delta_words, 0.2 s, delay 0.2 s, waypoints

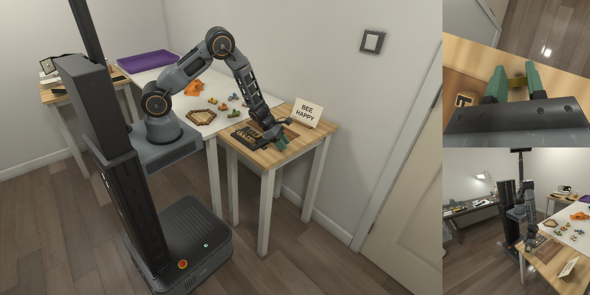R 245 667 903, 58 76 -30, -46 0 -89, 30. Base. Camera 702, -3 59 80, 100 5 0

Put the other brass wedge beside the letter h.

R left 10 up 30 tipaway 0 close 30 B500500500
